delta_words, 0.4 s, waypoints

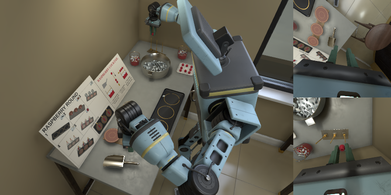R 60 936 1558, -1 100 -2, -91 0 42, 19. L -54 787 459, 0 100 0, -1 0 -100, 27. Base. Camera 1970, 1 74 68, 100 -1 0

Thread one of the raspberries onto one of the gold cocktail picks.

R left 9 down 20 away 5 tipaway 0 close 2 L right 0 B500500500
